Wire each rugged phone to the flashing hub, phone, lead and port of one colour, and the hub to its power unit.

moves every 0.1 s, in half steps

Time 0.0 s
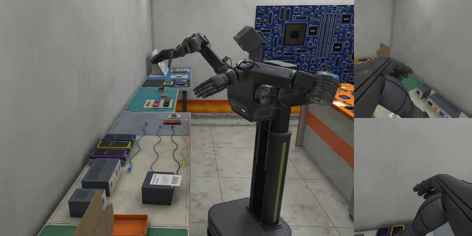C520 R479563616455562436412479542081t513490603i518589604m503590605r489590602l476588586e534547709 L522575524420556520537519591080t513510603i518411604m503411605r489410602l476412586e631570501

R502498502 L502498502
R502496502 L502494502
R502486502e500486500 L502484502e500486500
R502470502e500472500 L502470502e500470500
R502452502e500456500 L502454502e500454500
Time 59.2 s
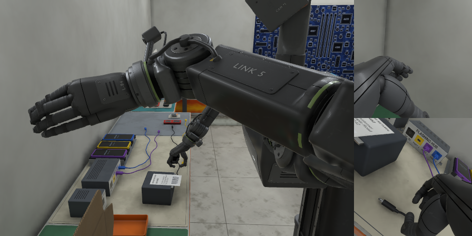C520 R500665530501599486400500494010t514524590i515555592m505537562r492534556l482533550e567564546 L460539352432556547566519572080t513510603i518411604m503411605r489410602l476412586e553533292

hold
hold
R503516490506500500500
R503530480512500499500
R503542478512500501500
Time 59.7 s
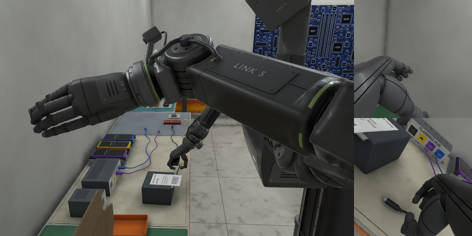C520 R500668528502599490400501494010t514524590i515555592m505537562r492534556l482533550e566565546 L460539352432556547566519572080t513510603i518411604m503411605r489410602l476412586e553533292

R501544480510500503500
R499538488
R502530492
R502518496
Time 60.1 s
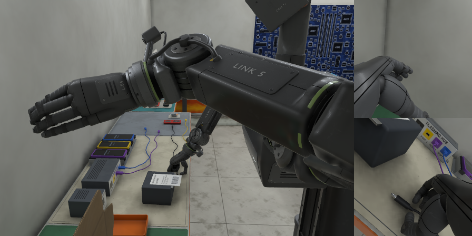C520 R500674527500600493400500494010t514524590i515555592m505537562r492534556l482533550e560568545 L459539352432557547566519572080t513510603i518411604m503411605r489410602l476412586e553533292

hold
hold
hold
hold
Rt500503500i500498500
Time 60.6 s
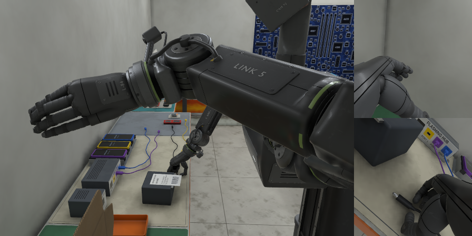C520 R500675527500600493400500494010t514524590i515555591m505537562r492534556l482533550e559568545 L460539352432556547566519572080t513510603i518411604m503411605r489410602l476412586e553533292

Rt500505500i500496500
hold
Ri500496500
Ri500496500
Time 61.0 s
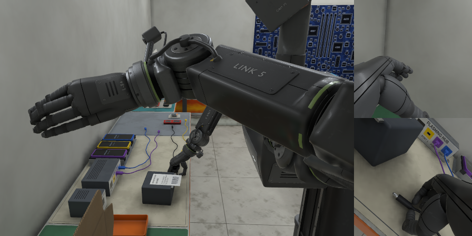C520 R500675527500600493400500494004t514528590i515551591m505537562r492534556l482533550e559568545 L460539352432556547566519572080t513510603i518411604m503411605r489410602l476412586e553533292

Ri500496501
Rt500501501i500496501
Rt500503500i500496500
Rt500504500i500495500
Ri500495500
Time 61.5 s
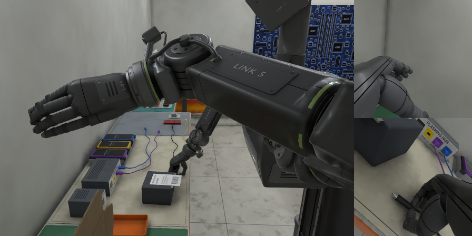C520 R500675527500600493400500494000t514530590i515547592m505537562r492534556l482533550e560568545 L460539352432556547566519572080t513510603i518411604m503411605r489410602l476412586e553533292

Rt500499500i500499500
Rt501503498i501496498m500500499r500500499l500500499
Rt501507496i501493496m500500497r500500497l500500498
Rt502510495i502491495
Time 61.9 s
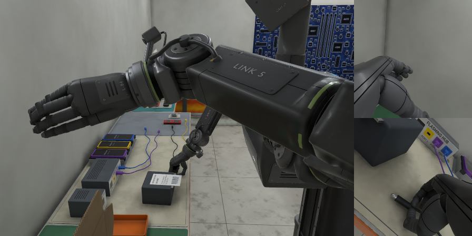C520 R500675527500600493400500494000t514531590i516545591m505537561r492534555l482533549e559568545 L459539352432556547566519572080t513510603i518411604m503411605r489410602l476412586e553533292

R502498500m500500497l501500498
R502488498m500500497r500500498l501500498
R500472498t501508496r500500498
R496450500500504500500m500500497r500500498l500500498
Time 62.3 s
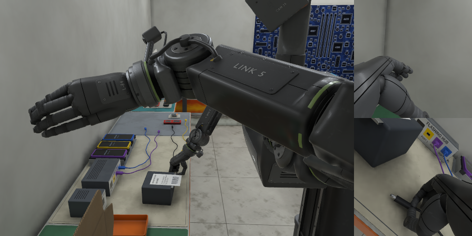C520 R500674527500600493400500494000t515532590i516545591m506537558r492533552l483533547e561568545 L460539352432556547566519572080t513510603i518411604m503411605r489410602l476412586e553533292

R492428500500508500500r500500498l500500498
R480410499498512500500
R468402498494516500500m500500498r500500498l500500498
R456416499484520503500
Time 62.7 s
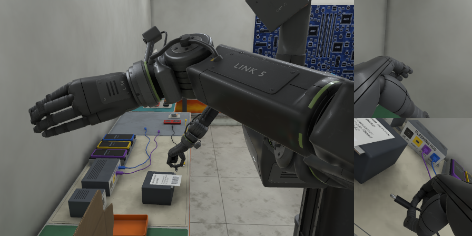C520 R497662527499600492400499500000t515532590i516545591m506537555r492533550l483533545e568563546 L460538352432556547566519572080t513510603i518411604m503411605r489410602l476412586e553533292

R446436501474526506500
R436456502466530506500m500501498r499501499l500501499
R428466502462534508500
R424472500460534508500
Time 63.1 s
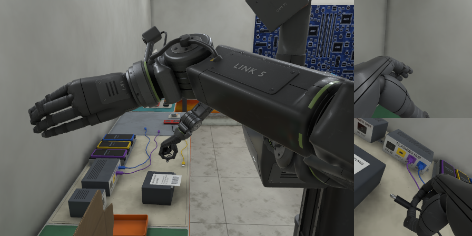C520 R488653526495597478401498514000t515532590i516545591m506538553r492534548l482534544e567562546 L460539352432556547566519572080t513510603i518411604m503411605r489410602l476412586e553533292

R422476497460536508500
R417480489466538508500r500501499l500501499
R413482479471540510500
R406486465477544511500
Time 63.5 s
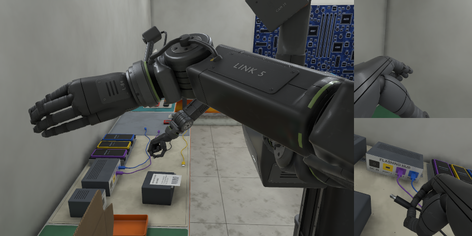C520 R475650524485591462406499534000t515532590i516545591m506538553r491535548l482535543e561565546 L460538352432556547566519572080t513510603i518411604m503411605r489410602l476412586e553533292

R401490454479546511500
R402494442481548511500
R408496431485550511500
R425500412492550506500
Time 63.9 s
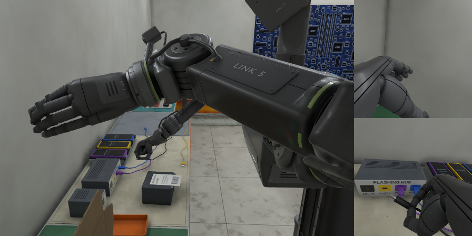C520 R459649517471586458417500555000t515532590i516545591m506538553r492535547l482535543e551571544 L460539352432556547566519572080t513510603i518411604m503411605r489410602l476412586e553533292

R440502393502550500500
R455504378508550494500e399560456
R465506374511550487500e388560442
R475510381513546481500e382552431
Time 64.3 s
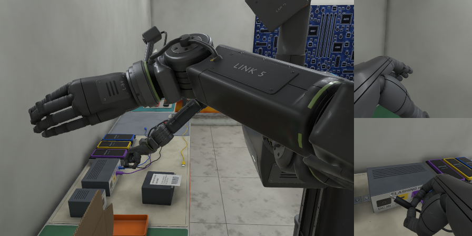C520 R450650500463587468434500575000t515532590i516545591m506538553r492535547l482535543e536580538 L460539352432556547566519572080t513510603i518411604m503411605r489410602l476412586e553533292

R482514393517540475500e383542423
R490520404518532469500e383526417
R495522414520528463500e362474406
R496522428522526461500e354432394
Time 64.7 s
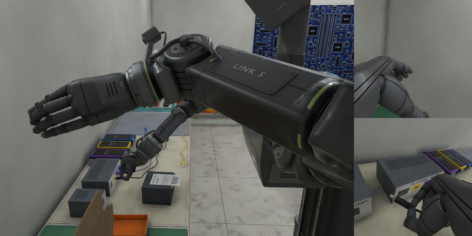C520 R448654485471594481450502587000t515532590i516545591m506538553r492535547l482535543e518585526 L460539352432556547566519572080t513510603i518411604m503411605r489410602l476412586e553533292

R495522442522526463500e357414380
R493532452518526471500e385432381
R493542452513526481500e413464385
R494548458506522492500e442496405
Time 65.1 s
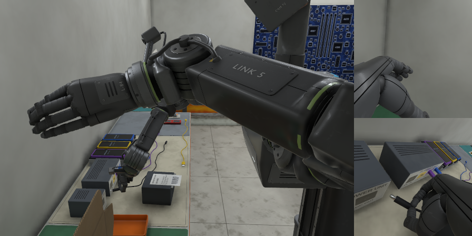C520 R447659476486599494462501593000t515532590i516545591m506538553r492535547l482535543e499575508 L459539352432556547566519572080t513510603i518411604m503411605r489410602l476412586e553533292

R494544466502518496500
R497530480
R499516490500506500500
hold
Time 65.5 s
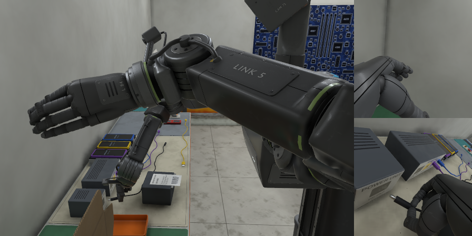C520 R446665471487599496470500595000t515532590i516545591m506538553r492535547l482535543e495577500 L460539352432556547566519572080t513510603i518411604m503411605r489410602l476412586e553533292

R502502500
hold
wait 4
R502498504
hold
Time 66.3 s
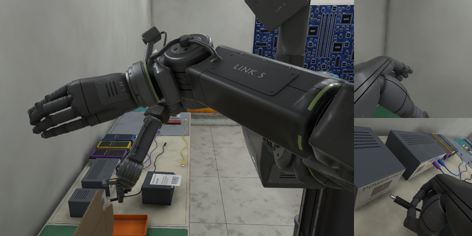C520 R446665471487599496470500595000t515532590i516545591m506538553r492535547l482535543e495577499 L460539352432556547566519572080t513510603i518411604m503411605r489410602l476412586e553533292

hold
hold
hold
R500500496494514496500e493496486
R498502492488526495500e491496481
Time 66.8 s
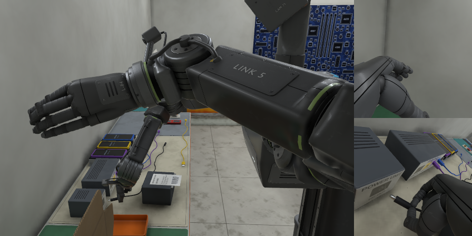C520 R446665471487599495471501596000t515532590i516545591m506538553r492535547l482535543e495577499 L460539352432556547566519572080t513510603i518411604m503411605r489410602l476412586e553533292

R495502486483538491500e488498473
R495502484481544491500e490498475
R495502484479546491500e488496473
R495502484479546491500e486494469
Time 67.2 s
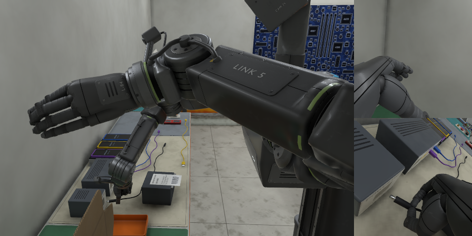C520 R445666469490599489492510599000t514532590i516545591m506538553r492535547l482535543e493576496 L459539352432556547566519572080t513510603i518411604m503411605r489410602l476412586e553533292

R495502486481542491500e488492471
R495502488483538491500e493498476
R498502492488526495500e495502484
R500500496
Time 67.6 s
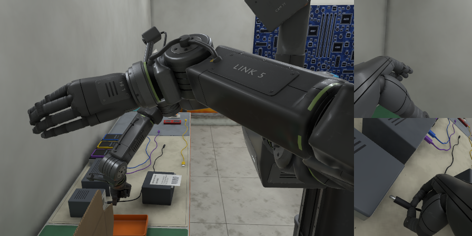C520 R445666466491598482514519597000t514532590i516545591m506538553r492535547l482535543e492576492 L460539352432556547566519572080t513510603i518411604m503411605r489410602l476412586e553533292

hold
hold
hold
R500498500500506502500
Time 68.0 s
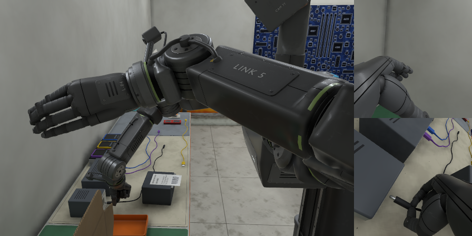C520 R444666466491598481516521597000t514532590i516545591m506538553r492535547l482535543e491576492 L460539352432556547566519572080t513510603i518411604m503411605r489410602l476412586e553533292

R496498500502512504500
R494498498
R492498500
R492498500
